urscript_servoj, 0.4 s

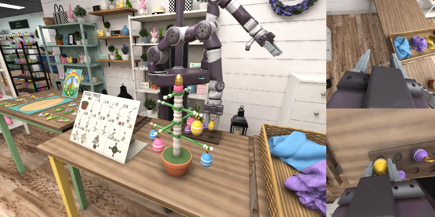R joints -39 51 20 98 128 -12 -46, 376 19 851, 13 -11 -99, -69 -72 -2, 38. L joints 48 -6 -4 144 -94 -18 77, 352 413 1224, 68 30 -67, 41 -91 1, 60. Torso joints 793. Base. Camera 1042 -483 1269, -88 29 -36, 32 95 -1
servoj([-0.6779, 0.8958, 0.3544, 1.7180, 2.2358, -0.2133, -0.8078]) # right
rq_move(151) # right
servoj([0.8396, -0.1075, -0.0679, 2.5077, -1.6347, -0.3115, 1.3526]) # left
rq_move(93) # left
set_torso([0.793])
set_base([0.000, 0.000, 0.0000])

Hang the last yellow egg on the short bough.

servoj([-0.5319, 0.6232, 0.5534, 1.8193, 1.8829, -0.1804, -0.7849]) # right
rq_move(178) # right
servoj([0.8396, -0.1085, -0.0684, 2.5086, -1.6359, -0.3113, 1.3539]) # left
set_base([0.000, 0.000, 0.0004])
